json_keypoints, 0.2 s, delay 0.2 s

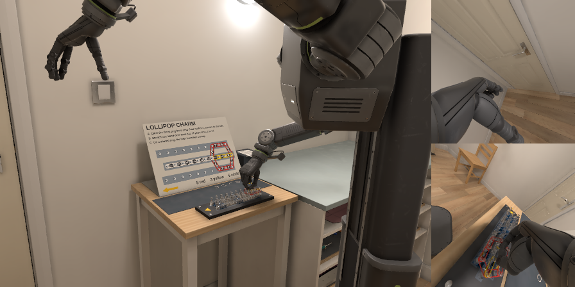R 185 -374 42, 0 0 -100, 77 63 0, 0, tips 14 35 92, 16 44 93, 6 38 53, -8 36 47, -18 35 43. L 569 70 460, 0 0 -100, -100 0 0, 81, tips 13 10 103, 18 -89 104, 3 -89 105, -11 -90 102, -24 -88 86. Base. Camera 238 682 466, 7 -97 -23, -100 -8 1
{"right": {"points": [185.0, -374.0, 161.7, 176.8, -380.1, 41.7, 192.2, -367.4, 41.7], "thumb": [14.4, 35.4, 91.8], "index": [15.7, 44.0, 92.9], "middle": [5.8, 37.7, 52.8], "ring": [-8.1, 35.9, 46.9], "little": [-18.3, 34.8, 43.0]}, "left": {"points": [569.0, 70.3, 580.5, 518.5, 70.4, 460.6, 619.1, 70.5, 460.4], "thumb": [12.6, 10.3, 103.3], "index": [17.7, -89.0, 104.3], "middle": [3.3, -89.5, 105.3], "ring": [-10.5, -90.1, 102.1], "little": [-23.6, -87.9, 85.7]}, "base": [0.0, 0.0, 0.000]}

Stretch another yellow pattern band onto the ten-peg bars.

{"right": {"points": [170.2, -379.5, 161.5, 161.9, -385.9, 41.5, 177.6, -373.0, 41.5], "thumb": [14.9, 41.6, 88.2], "index": [17.2, 37.3, 88.8], "middle": [5.8, 37.7, 52.7], "ring": [-8.2, 36.0, 46.6], "little": [-17.8, 34.2, 43.1]}, "left": {"points": [568.8, 70.3, 580.6, 518.2, 70.6, 460.7, 618.8, 70.6, 460.5]}, "base": [-0.1, 0.0, 0.000]}
